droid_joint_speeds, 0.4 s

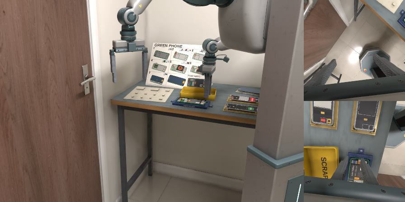R joints 61 34 -92 104 -119 79 31, 522 -143 60, 0 0 -100, -68 73 0, 42. L joints 114 -24 142 126 -84 -44 -95, 465 320 218, 0 0 -100, 0 -100 0, 128. Torso joints 910. Base. Camera -648 723 534, 86 -39 -34, -42 -91 0

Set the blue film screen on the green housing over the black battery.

[0.03, 0.52, 0.03, -0.07, 0.15, -0.22, -0.41, 0.34, 0.00, 0.00, 0.00, 0.00, -0.01, 0.00, 0.00, 0.00, -0.002, 0.000, 0.000, 0.000]
